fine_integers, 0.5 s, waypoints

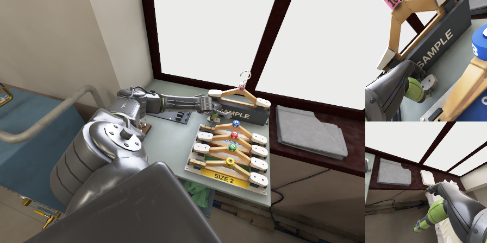R 579 -113 399, 0 0 -100, 100 0 0, 96, tips 15 -12 123, 21 106 124, 4 106 125, -13 107 122, -28 104 102. L 553 443 4, 8 3 -100, -93 -35 -9, 16, tips 15 -25 124, 16 -69 125, 6 -43 70, -10 -40 62, -21 -40 56. Base. Head 54 48. Camera 71 66 640, 39 54 -74, 81 -59 0
57894,-11323,39887,-22215,-22210,47,9600,1494,-1202,12307,2111,10564,12424,394,10632,12533,-1255,10667,12163,-2815,10435,10223,55321,44321,429,-25212,17551,-803,1617,1518,-2501,12371,1614,-6894,12477,646,-4342,7008,-986,-4008,6206,-2102,-3960,5586,0,0,0,9438,8335

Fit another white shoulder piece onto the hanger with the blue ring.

57898,-11332,39886,-22214,-22208,55,9600,1492,-1200,12307,2112,10562,12425,393,10631,12533,-1256,10666,12164,-2816,10434,10224,53113,43186,5678,-25580,17096,-783,220,1812,-3974,12031,1669,-5369,12135,648,-4344,6416,-976,-4107,5720,-2107,-4053,5196,17,3,-4,9434,8334
